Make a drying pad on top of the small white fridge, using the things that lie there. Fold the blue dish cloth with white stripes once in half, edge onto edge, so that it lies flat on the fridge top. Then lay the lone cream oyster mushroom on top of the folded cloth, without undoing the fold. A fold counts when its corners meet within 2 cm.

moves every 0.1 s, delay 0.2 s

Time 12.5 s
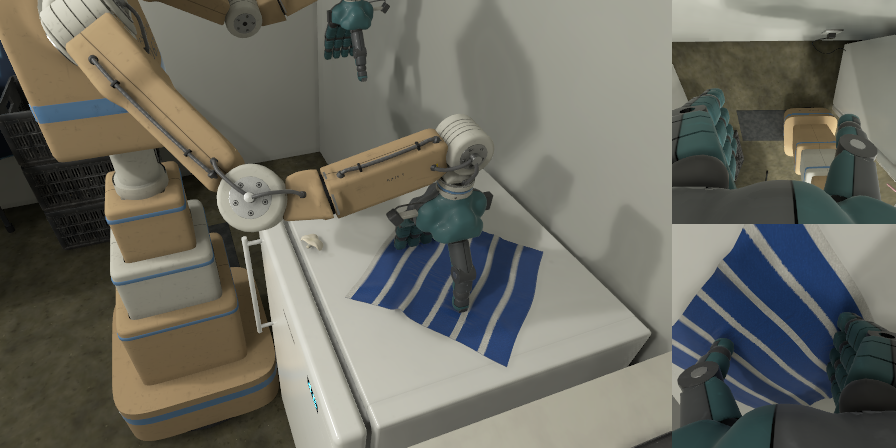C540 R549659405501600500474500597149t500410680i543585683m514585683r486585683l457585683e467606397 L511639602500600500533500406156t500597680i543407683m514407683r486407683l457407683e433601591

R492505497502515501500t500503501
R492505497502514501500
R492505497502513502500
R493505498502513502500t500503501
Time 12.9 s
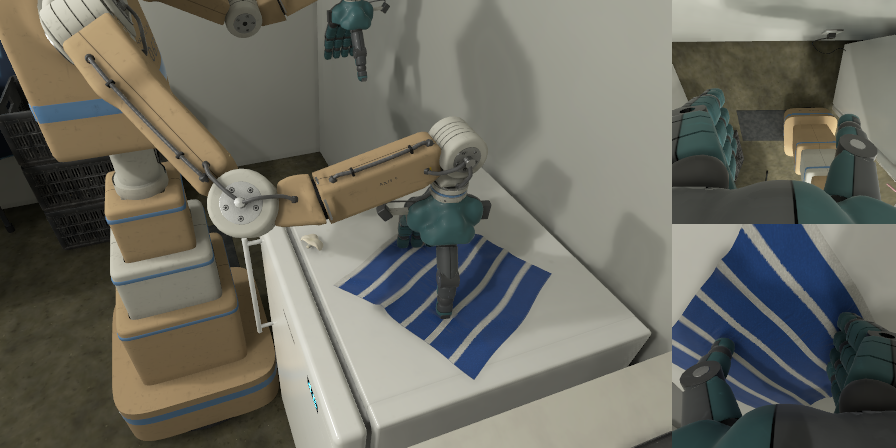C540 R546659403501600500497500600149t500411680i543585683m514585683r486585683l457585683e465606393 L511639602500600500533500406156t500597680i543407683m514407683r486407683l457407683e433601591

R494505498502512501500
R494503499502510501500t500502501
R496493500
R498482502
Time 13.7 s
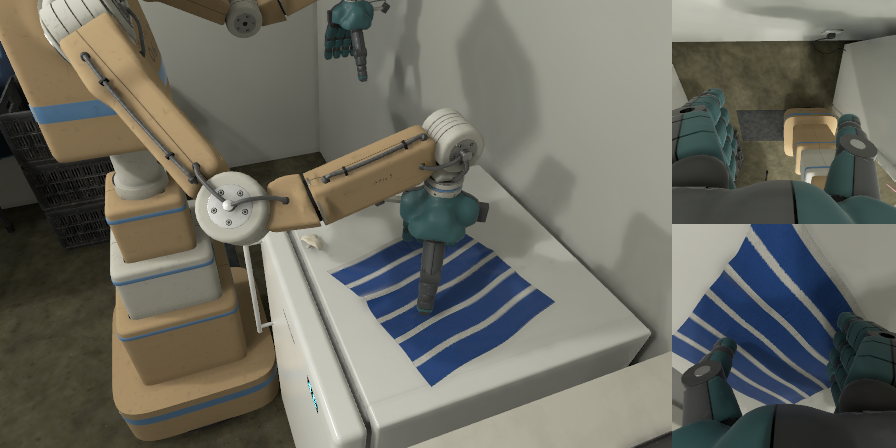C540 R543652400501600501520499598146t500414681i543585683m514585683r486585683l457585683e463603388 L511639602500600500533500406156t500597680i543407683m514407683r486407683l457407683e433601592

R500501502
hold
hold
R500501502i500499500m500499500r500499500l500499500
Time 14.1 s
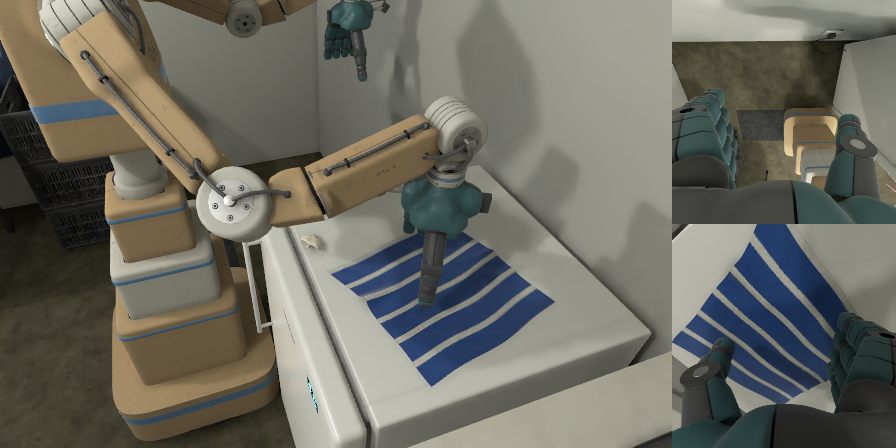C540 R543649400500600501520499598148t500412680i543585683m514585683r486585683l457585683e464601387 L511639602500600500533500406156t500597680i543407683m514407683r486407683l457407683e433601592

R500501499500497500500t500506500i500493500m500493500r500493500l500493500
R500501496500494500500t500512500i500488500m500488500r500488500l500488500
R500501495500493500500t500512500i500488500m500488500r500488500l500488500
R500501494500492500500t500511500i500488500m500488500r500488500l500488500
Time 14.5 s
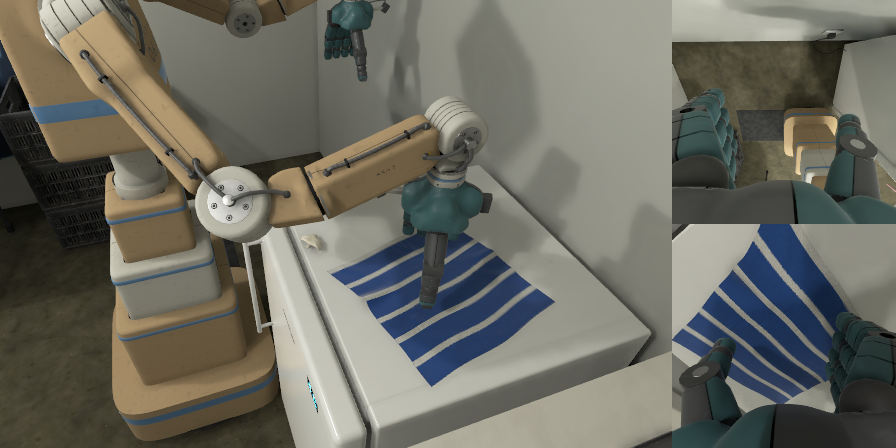C540 R543649399500600501517499599141t500414681i543581683m514581683r486581683l457581683e464601387 L511639602500600500533500406156t500597680i543407683m514407683r486407683l457407683e433601592

R500501493499491500500t500511499i500488500m500488500r500488500l500488500
R501500492499490500500t500511499i500488500m500488500r500488500l500488500
R501500492500490500500t500511500i500488500m500488500r500488500l500488500
R500500492500490500500t500512500i500488500m500488500r500488500l500488500
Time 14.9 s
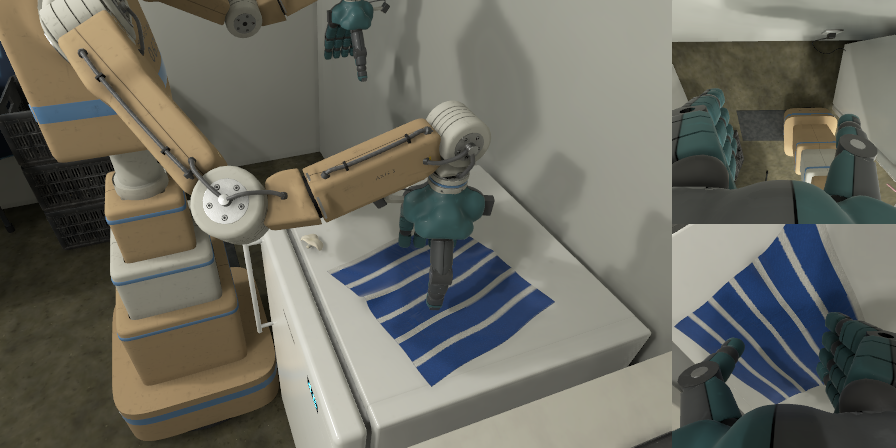C540 R543648395500600501504499600112t500428681i543566683m514566683r486566683l457566683e463599385 L511639602500600500533500406156t500597680i543407683m514407683r486407683l457407683e433601592

R500501492499489500500t500512500i500488500m500488500r500488500l500488500
R500500491499489500500t500512500i500488500m500488500r500488500l500488500
R500500491500490500500t500512500i500488500m500488500r500488500l500488500
R500500492500490500500t500512500i500488500m500488500r500488500l500488500
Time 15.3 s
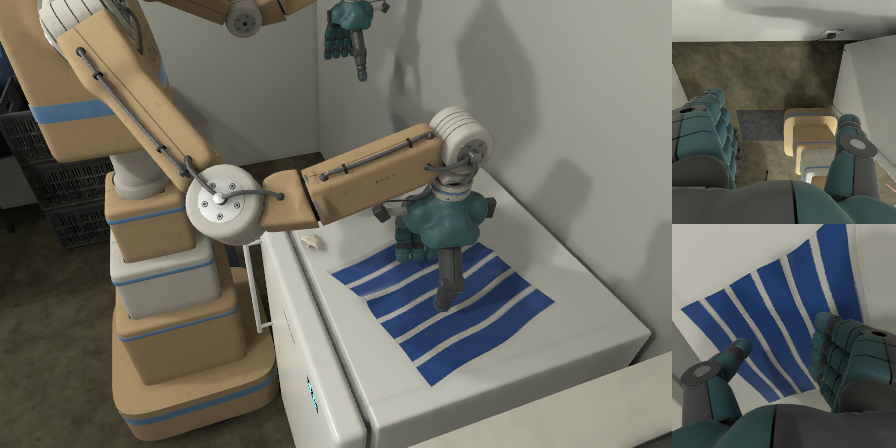C540 R543648391500600501487500599086t500440680i543551683m514551683r486551683l457551683e462597383 L511639602500600500533500406156t500597680i543407683m514407683r486407683l457407683e433601592

R501500492500489500500t500512500i500488500m500488500r500488500l500488500
R501499491500489500500t500512500i500488500m500488500r500488500l500488500
R500499491499490500500t500512500i500488500m500488500r500488500l500488500
R500500491499490500500t500512500i500489500m500489500r500489500l500489500
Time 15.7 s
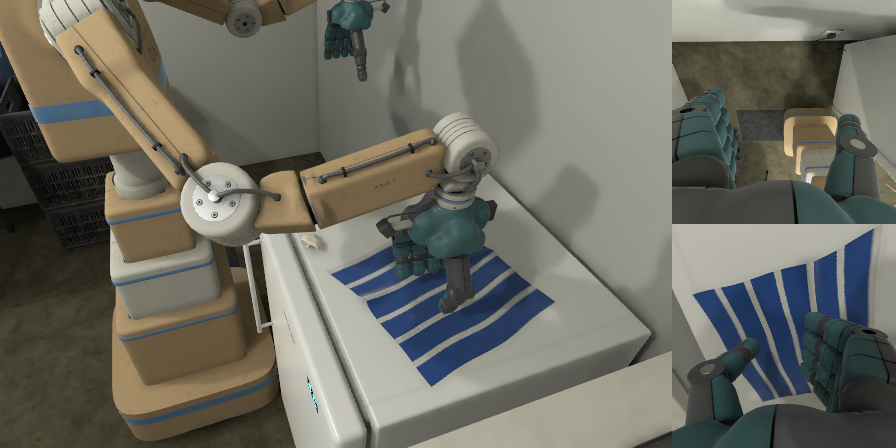C540 R543648386500600501471499596059t500452680i543537684m514537684r486537684l457537684e462595381 L511639602500600500533500406156t500597680i543407683m514407683r486407683l457407683e433601592

R500500492500490500500t500512500i500495500m500495500r500495500l500495500
R500500492500489500500t500512500i500496500m500496500r500496500l500496500
R500500491499489500500t500503499
R501500491499490500500t500510497i500494499m500494499r500494499l500494499
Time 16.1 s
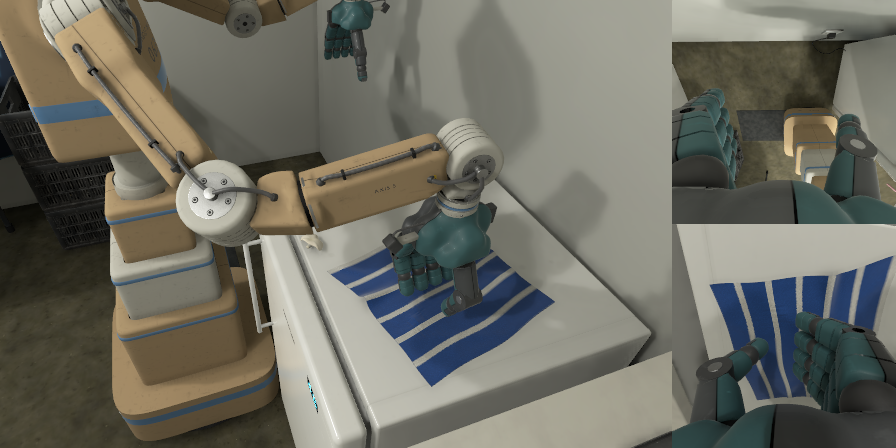C540 R543647381500600501456499590036t500464681i543526684m514526684r486526684l457526684e461593379 L511639602500600500533500406156t500597680i543407683m514407683r486407683l457407683e433601592

R501499491500490500500t500504500i500499500m500499500r500499500l500499500
R500499491500490500500t500507498i500498499m500498499r500498499l500498499
R500499492500490500500t500513496i500496498m500496498r500496498l500496498
R500499492500489500500t500499500i500501500m500501500r500501500l500501500
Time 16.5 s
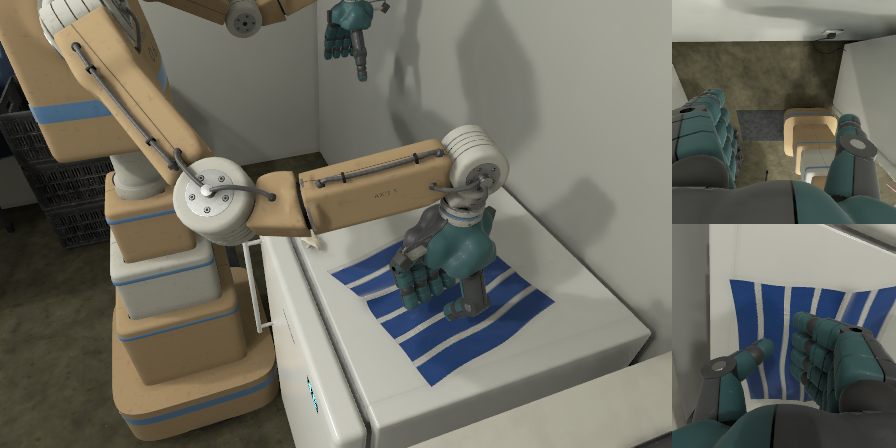C540 R543647375500600501442499581026t500472679i543523683m514523683r486523683l457523683e461592378 L511639602500600500533500406156t500597680i543407683m514407683r486407683l457407683e433601592

R500499492499489500500t500498502i500503501m500503501r500503501l500503501
R500499491499490500500
R500499491500490500500
R500499491500490499500
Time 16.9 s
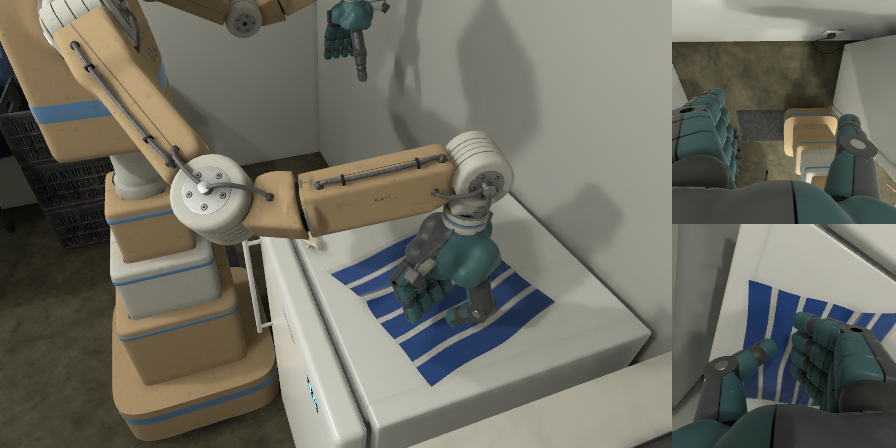C540 R543647371499600500429499570023t500474679i543523683m514523683r486523683l457523683e461590377 L511639602500600500533500406156t500597680i543407683m514407683r486407683l457407683e433601592

R500499491500490499500
R500499491499490500500
R500499492499490500500
R500499492500491500500
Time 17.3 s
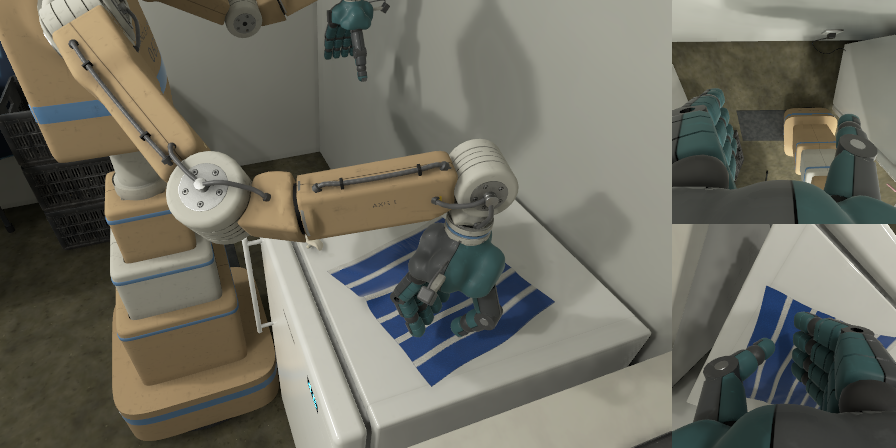C540 R543646366500600500419499558026t500473680i543524683m514524683r486524683l457524683e460588375 L511639602500600500533500406156t500597680i543407683m514407683r486407683l457407683e433601592

R500499493500491499500
R500499494500492499500
R500498494499493499500
R500498495499494499500
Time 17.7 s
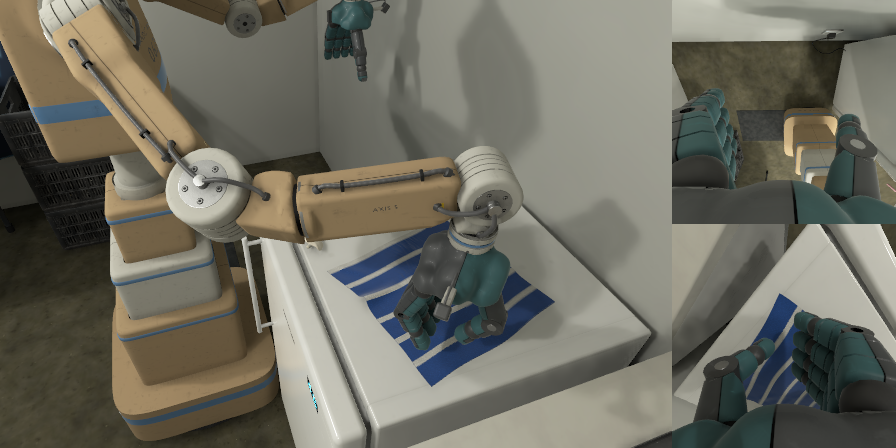C540 R543646361499600500411499545026t500473680i543524683m514524683r486524683l457524683e461587375 L511639602500600500533500406156t500597680i543407683m514407683r486407683l457407683e433601592

R499499498500497500500
R499499501500499500500
hold
hold
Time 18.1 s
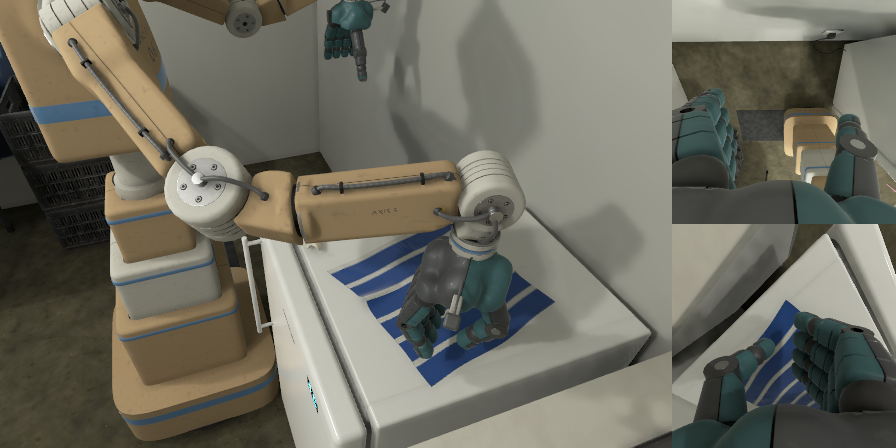C540 R543646359500600500408499539026t500473680i543524683m514524683r486524683l457524683e461586375 L511639602500600500533500406156t500597680i543407683m514407683r486407683l457407683e433601592

hold
hold
R500499501
R500499500
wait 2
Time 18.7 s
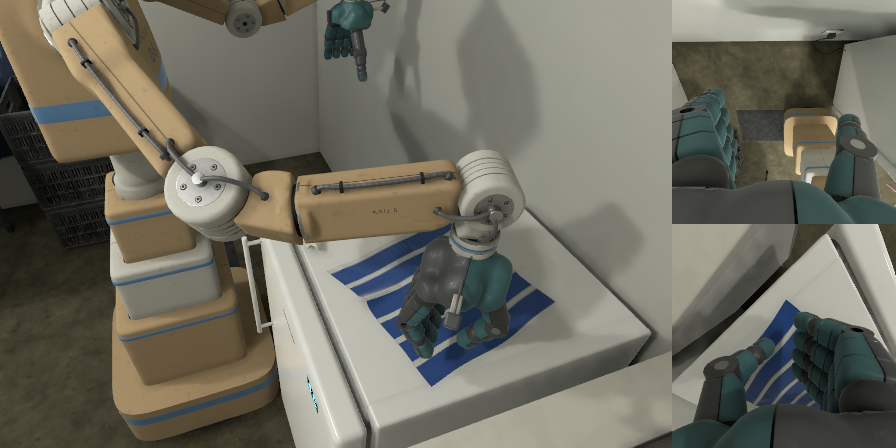C540 R543646359500600500408500538026t500473680i543524683m514524683r486524683l457524683e461586375 L511639602500600500533500406156t500597680i543407683m514407683r486407683l457407683e433601592

hold
R499506502
R498514502500500501500
R498518502
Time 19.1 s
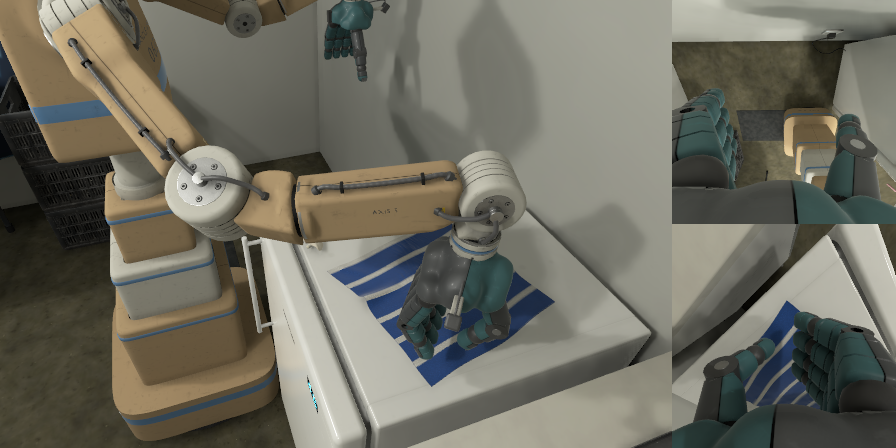C540 R544646358500600500408500538026t500473680i543524683m514524683r486524683l457524683e461586375 L511639602500600500533500406156t500597680i543407683m514407683r486407683l457407683e433601592

R499518502
R499517502500500500500
R499513503
R500508504
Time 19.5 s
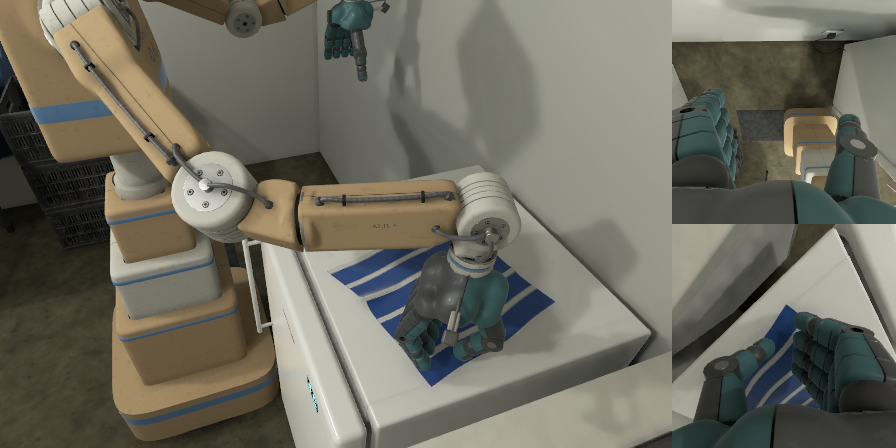C540 R543654358498600500408498538026t500473680i543524683m514524683r486524683l457524683e462589377 L511639602500600500533500406156t500597680i543407683m514407683r486407683l457407683e433601592

R500504504
R500501504
hold
hold
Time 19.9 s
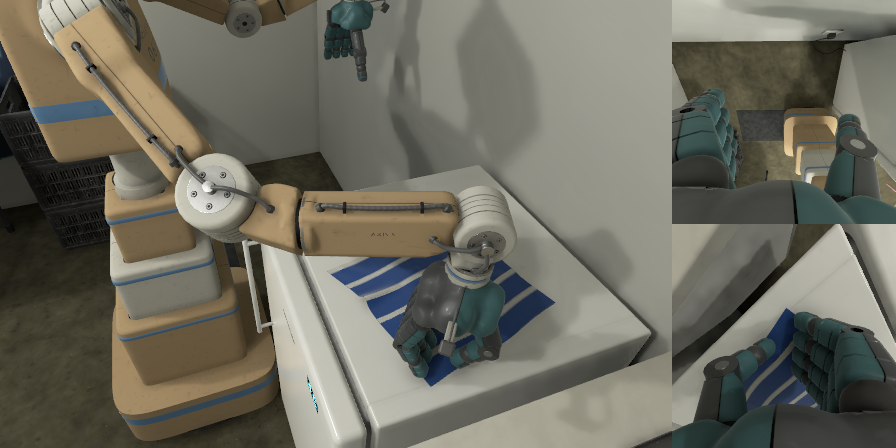C540 R543658358498600501408498539025t500473680i543524683m514524683r486524683l457524683e462591378 L511639602500600500533500406156t500597680i543407683m514407683r486407683l457407683e433601592

Rt500499501
Rt500501501i500498500m500498500r500498500l500498500
R500500506t500505498i500498499m500498499r500498499l500498499
R499500507t500512496i500495498m500495498r500495498l500495498
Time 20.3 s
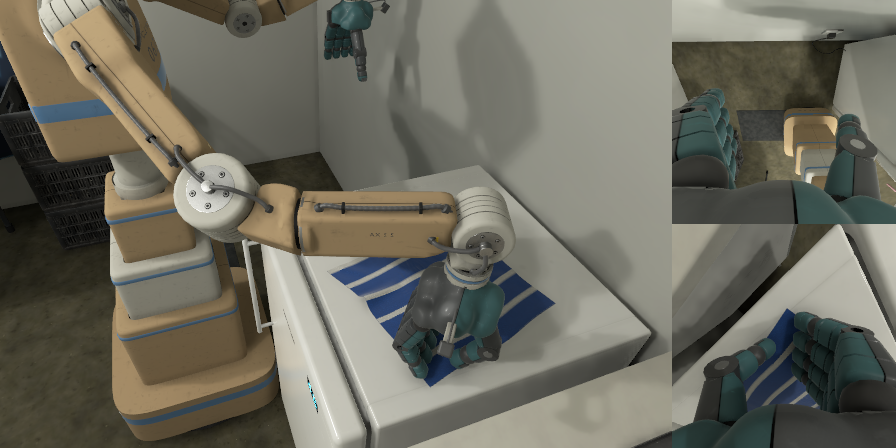C540 R543658358498600501408498539025t500474680i543524683m514524683r486524683l457524683e462591378 L511639602500600500533500406156t500597680i543407683m514407683r486407683l457407683e433601591

R498500507t500519492i500491497m500491497r500491497l500491497
R499499507t500520491i500491497m500491497r500491497l500491497
R499498507501499500500t500516493i500493498m500493498r500492498l500492498
R499497506501499501500t500510496i500495499m500495499r500495499l500495499
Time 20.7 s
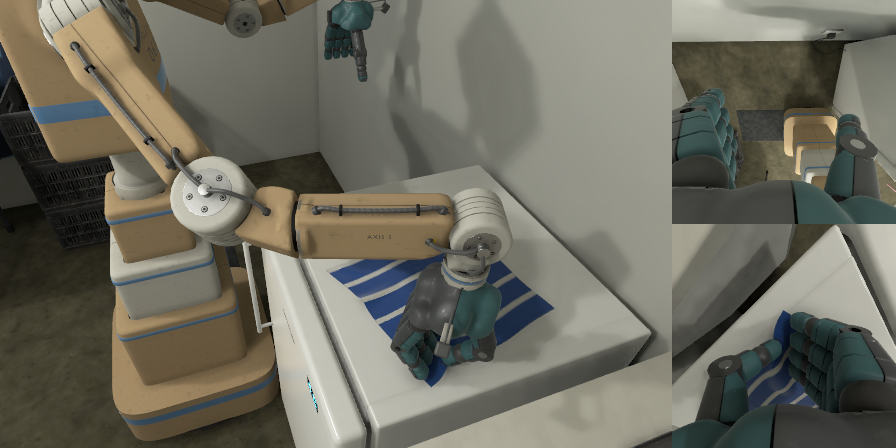C540 R542659358498600500408498539006t500486675i543518681m514518681r486518681l457518681e461591377 L511639602500600500533500406156t500597680i543407683m514407683r486407683l457407683e433601591

R499497505t500506499i500496500m500496500r500496500l500496500
R499497506i500496500m500496500r500496500l500496500
R499497505t500505500i500496500m500496500r500496500l500496500
R499498504t500506498i500495499m500495499r500495499l500495499
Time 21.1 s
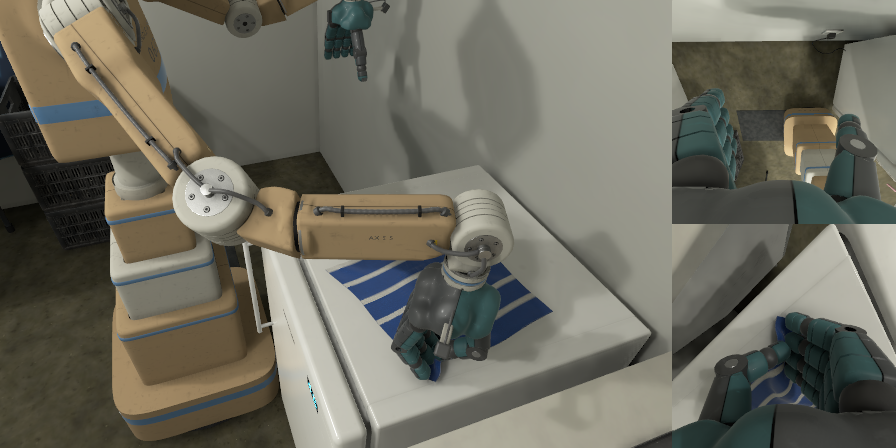C540 R541659358496600502408496538000t500496672i543512680m514512680r486512680l457512680e461591378 L511639602500600500533500406156t500597680i543407683m514407683r486407683l457407683e433601592

R498498505500499500500t500507498i500495499m500495499r500495499l500495499
Rt500508497i500494499m500494499r500494499l500494499
Ri500494498m500494498r500494498l500494498
R500499504t500509496i500494498m500494498r500494498l500494498
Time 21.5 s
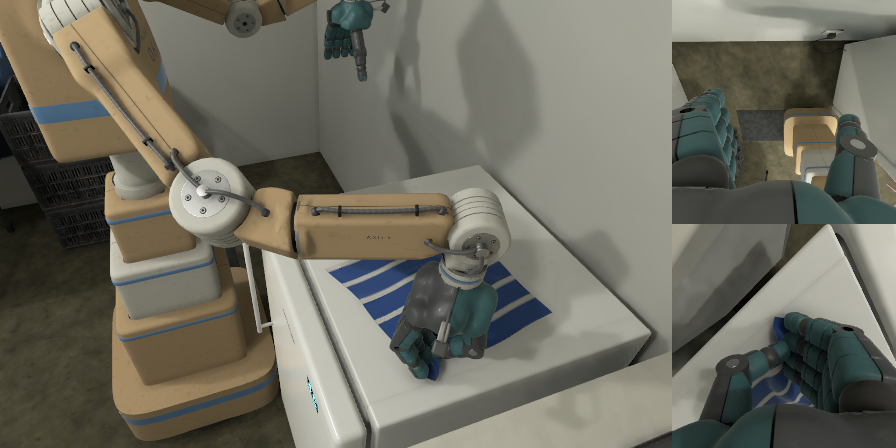C540 R540659359495600502408495538000t500495673i543511681m514511681r486511681l457511681e460591377 L511639602500600500533500406156t500597680i543407683m514407683r486407683l457407683e433601592

R500499504t500510496i500494498m500494498r500493498l500494498
hold
Ri500493498m500493498l500493498
Rt500511495
Rr500493497
Ri500493497m500493497r500492497l500493497
R500498504500501500500t500512495
R497492507500504500500
R494484510500507499500i500492497m500492497
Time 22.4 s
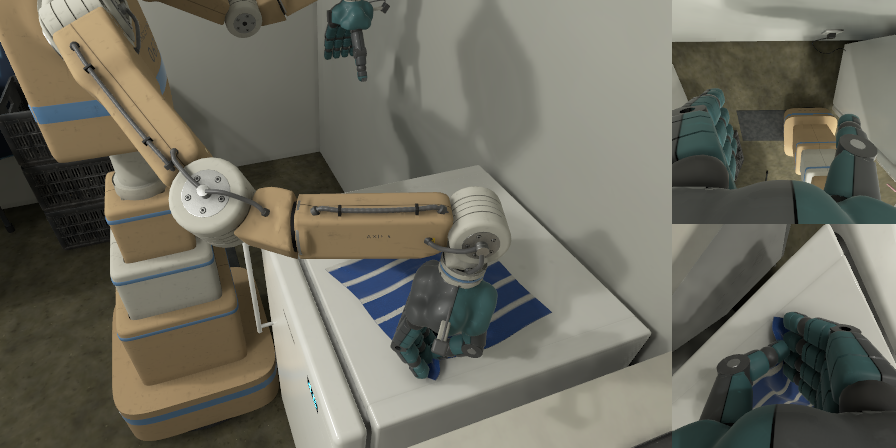C540 R540658359495600502408495538000t500495674i543510682m514510682r486510682l457510682e460591377 L511639602500600500533500406156t500597680i543407683m514407683r486407683l457407683e433601592

R491478513500509499500t500512494l500492497
R490477517500512499500
R487480520500515499500
R485483521500517499500
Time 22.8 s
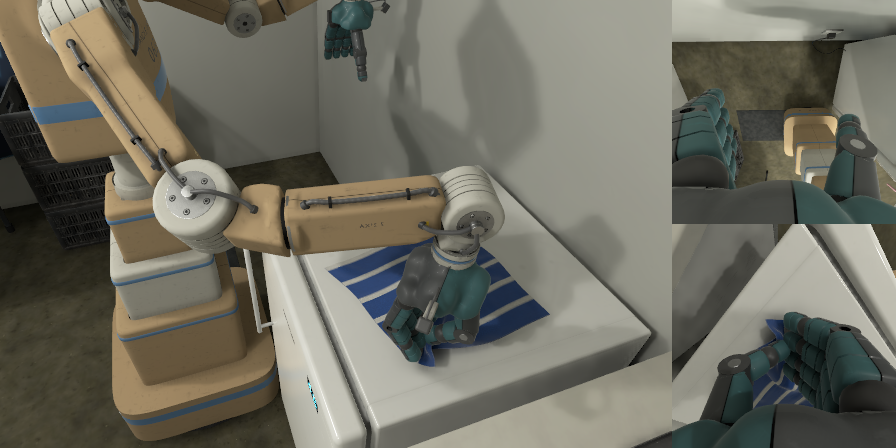C540 R537652363496600502412496548000t500496675i543510682m514510682r486510682l457510682e457589373 L511639602500600500533500406156t500597680i543407683m514407683r486407683l457407683e433601592

R484486521500518499500
R483489521500518500500r500492497
R482493522500518500500l500492497
R482496523500518500500i500492497m500492497
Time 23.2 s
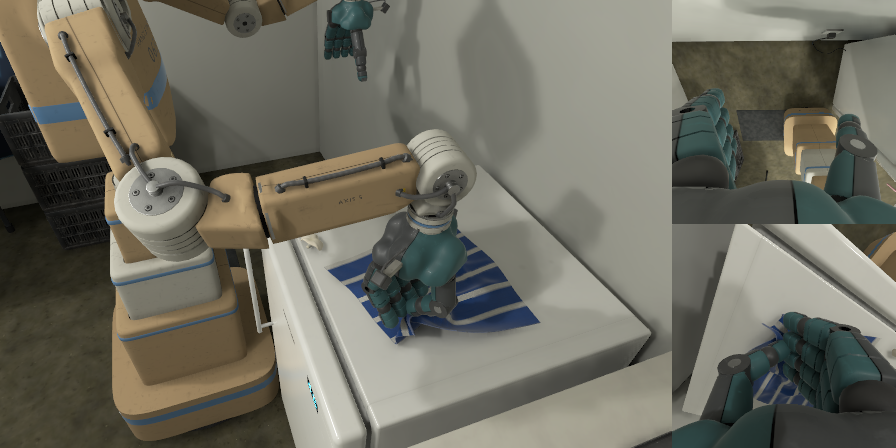C540 R530645372499600501428499569000t500496675i543510682m514510682r486510682l457510682e449585366 L511639602500600500533500406156t500597680i543407683m514407683r486407683l457407683e433601592

R482497523500518500500
R482498524500518501500
R482499524501518501500t500513494r500492497
R482500524501518501500
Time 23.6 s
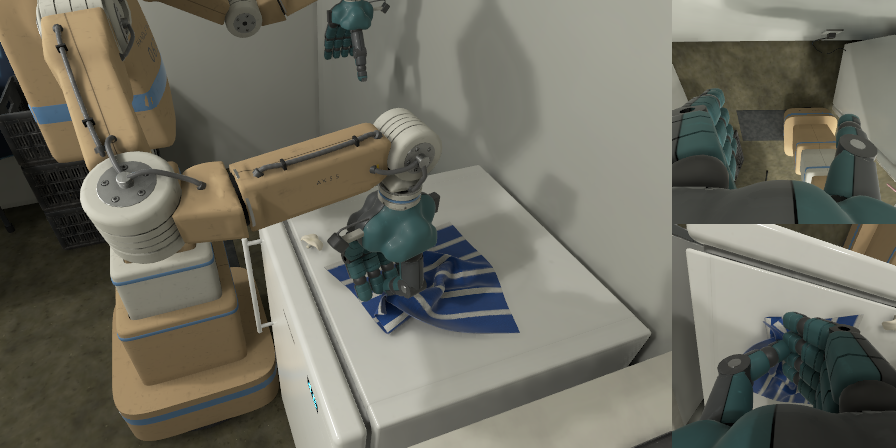C540 R521643381500600500449500586000t500496675i543509682m514509682r486509682l457509682e443580361 L511639602500600500533500406156t500597680i543407683m514407683r486407683l457407683e433601592

R482500524500518501500l500492497
R482502525500517501500i500492497m500492497
R483505525500516501500
R484507525501515501500m500491496r500491496
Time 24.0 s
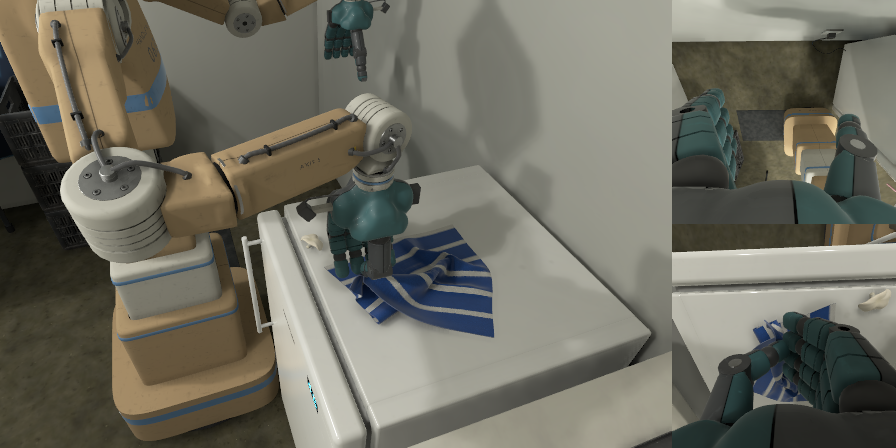C540 R513643391501600499475501597000t500496675i543509683m514509683r486509683l457509683e440577358 L511639602500600500533500406156t500597680i543407683m514407683r486407683l457407683e433601592

R487510523501513501500i500491496l500491496
R491512519501509501500
R496509512501504501500
R499504506500501501500
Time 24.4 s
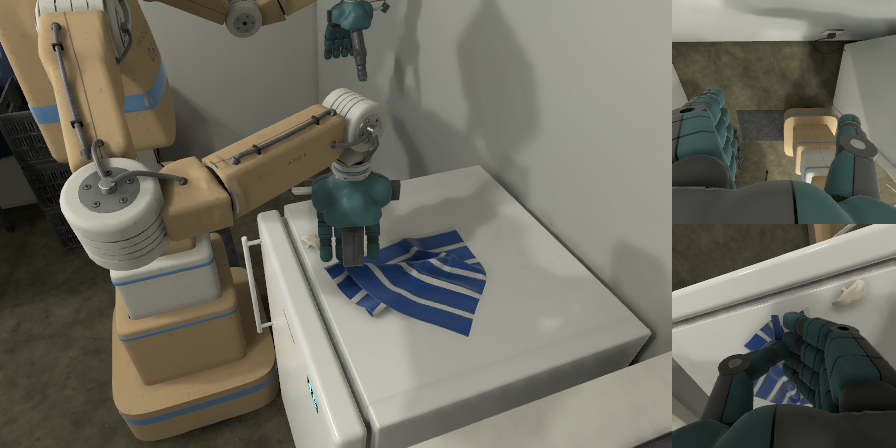C540 R506646400501600499497501600000t500496675i543509683m514509683r486509683l457509683e438580359 L511639602500600500533500406156t500597680i543407683m514407683r486407683l457407683e433601592

hold
hold
hold
hold
R501502504
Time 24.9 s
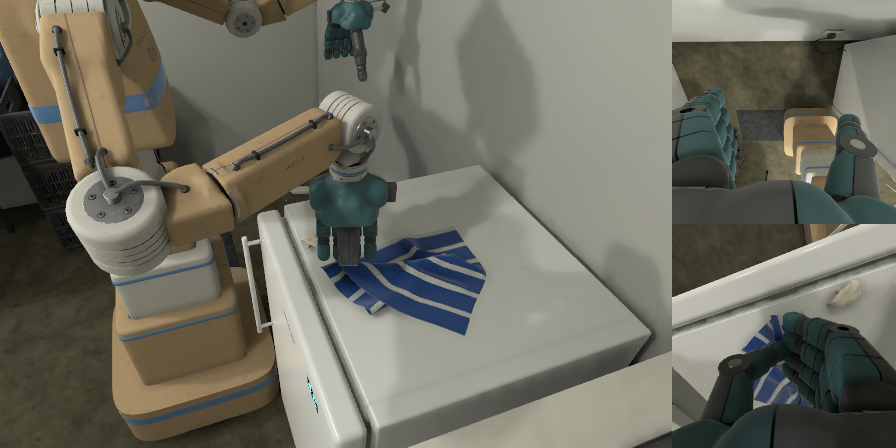C540 R505647401501600500499500600000t500496675i543509683m514509683r486509683l457509683e438584360 L511639602500600500533500406156t500597680i543407683m514407683r486407683l457407683e433601592

R501502505
R501502505
hold
R501502504
hold
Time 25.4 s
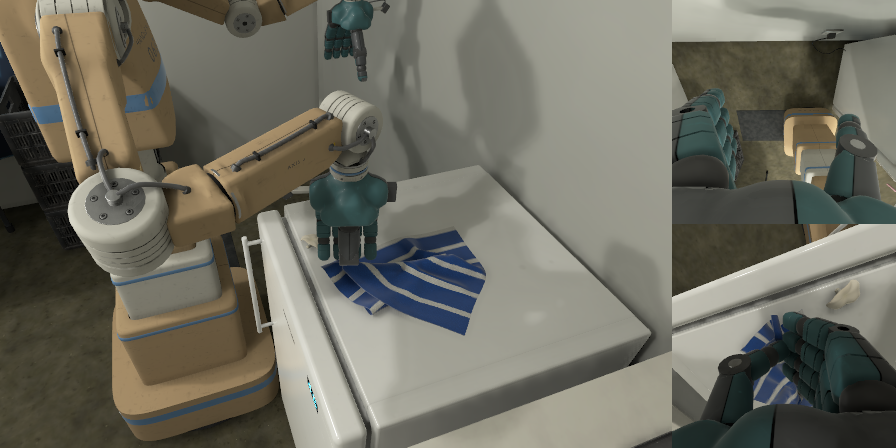C540 R506647401501600500499500600000t500496675i543509683m514509683r486509683l457509683e438585360 L511639602500600500533500406156t500597680i543407683m514407683r486407683l457407683e433601592

R501503506
R502505512
R502508517500499501500
R502510518
R502512518
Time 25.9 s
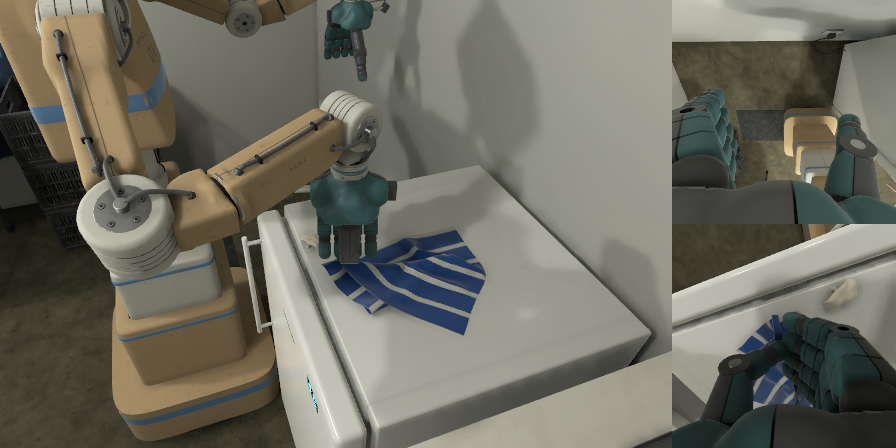C540 R506648404501600500499500600000t500496675i543509683m514509683r486509683l457509683e438588361 L511639602500600500533500406156t500597680i543407683m514407683r486407683l457407683e433601592

R501514516500499500500
R501514513500498500500
R501513510
R501510508
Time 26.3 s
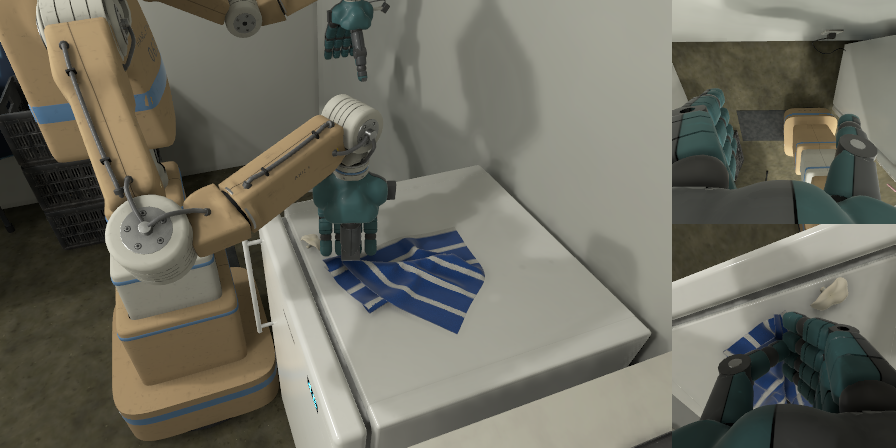C540 R506653410500600500497500600000t500496675i543509683m514509683r486509683l457509683e440600368 L511639602500600500533500406156t500597680i543407683m514407683r486407683l457407683e433601592

R500506505
hold
hold
hold
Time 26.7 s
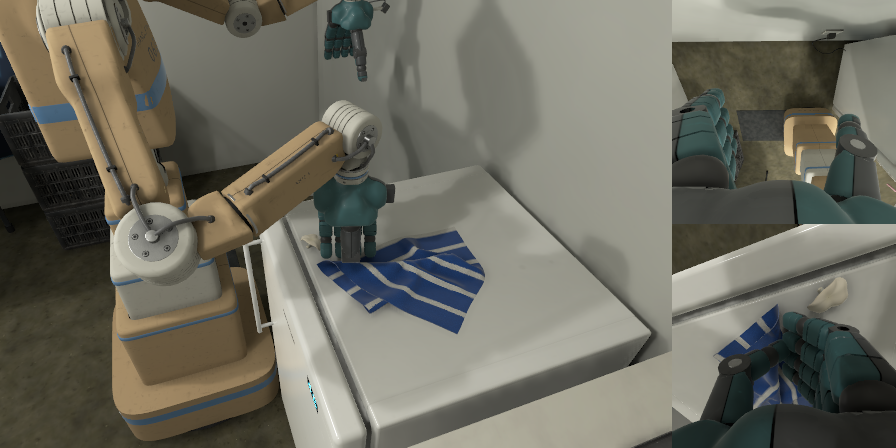C540 R506656411500600500497500600000t500496675i543509683m514509683r486509683l457509683e440606372 L511639602500600500533500406156t500597680i543407683m514407683r486407683l457407683e433601592

R502502505t500511495i500493497m500493497r500493497l500493497
R504502506t500498500i500502499m500502499r500502499l500502499
Rt500481504i500513501m500509500r500509500l500513501
Rt500477505i500516501m500517501r500517501l500516501
Rt500477504i500514501m500515501r500515501l500514501
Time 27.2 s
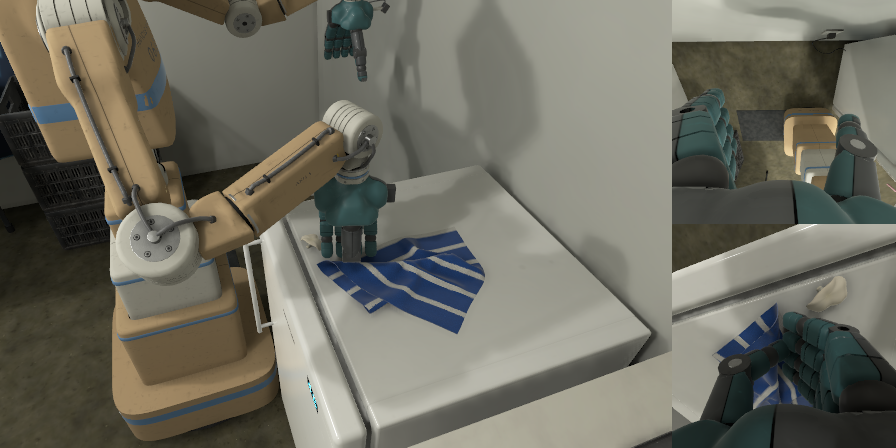C540 R507656412500600500497500600000t500496675i543509683m514510683r486510683l457509683e440606372 L511639602500600500533500406156t500597680i543407683m514407683r486407683l457407683e433601592

R501500503
R501495502t500491501
R501490502t500496501m500501500r500501500
R502486502500499501500
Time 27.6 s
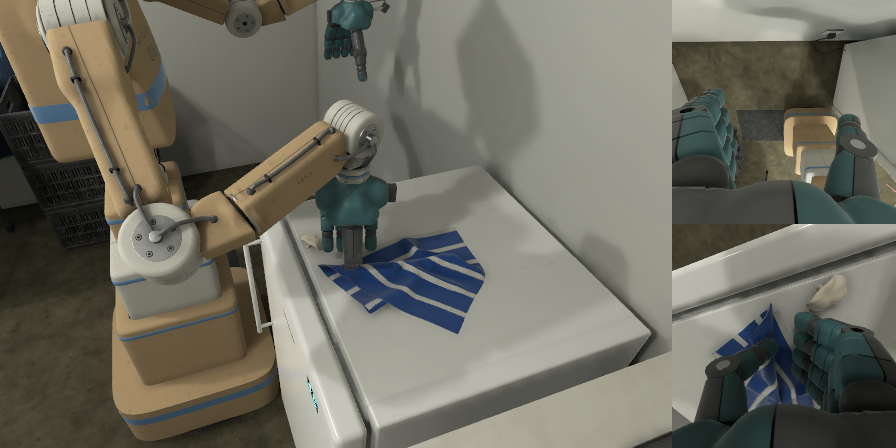C540 R507656412500600500497500600025t500475679i543525684m514525684r486525684l457525684e440606372 L511639602500600500533500406156t500597680i543407683m514407683r486407683l457407683e433601591

R502484502
R502485501
R502488502
R501494503
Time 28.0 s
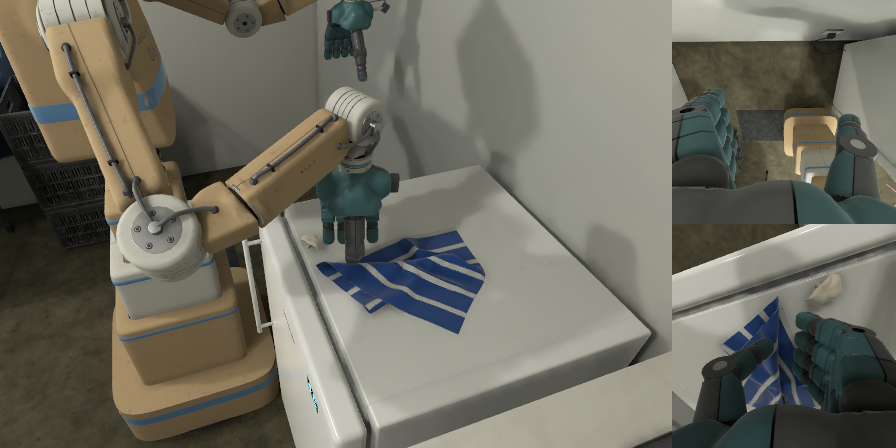C540 R508649411500600500496500600030t500471680i543526684m514526684r486526684l457526684e443601370 L511639602500600500533500406156t500597680i543407683m514407683r486407683l457407683e433601591

hold
hold
hold
hold
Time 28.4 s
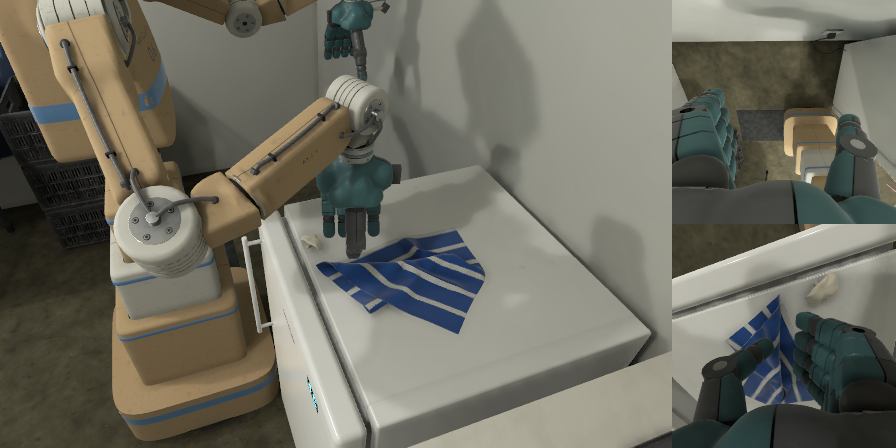C540 R508645411500600500496500600030t500471680i543526684m514526684r486526684l457526684e444597368 L511639602500600500533500406156t500597680i543407683m514407683r486407683l457407683e433601592

R511502495500498500500
R523502487499497500500
R529502481499496501500
R532502479500496500500
R535502476500496500500
